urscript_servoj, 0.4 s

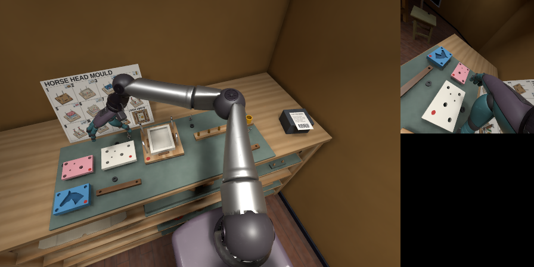R joints 16 79 90 75 -59 61 -34, 560 319 164, 0 0 -100, 3 100 0, 96, tips 15 -22 117, 21 116 118, 4 117 119, -12 117 115, -27 109 99. Torso joints 712. Base. Camera 15 131 751, 59 -20 -78, -32 -95 0
servoj([0.2860, 1.3715, 1.5646, 1.3112, -1.0278, 1.0575, -0.6011])
rq_move(0)
set_thumb([0.015, -0.022, 0.117])
set_index([0.021, 0.116, 0.118])
set_middle([0.004, 0.117, 0.119])
set_ring([-0.012, 0.117, 0.115])
set_little([-0.027, 0.109, 0.099])
set_torso([0.712])
set_base([0.000, 0.000, 0.0000])

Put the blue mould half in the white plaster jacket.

servoj([0.2910, 1.3708, 1.5665, 1.3136, -1.0260, 1.0599, -0.6029])
set_thumb([0.015, -0.023, 0.117])
set_index([0.021, 0.117, 0.118])
set_little([-0.028, 0.112, 0.097])
set_base([0.000, 0.074, -0.0001])
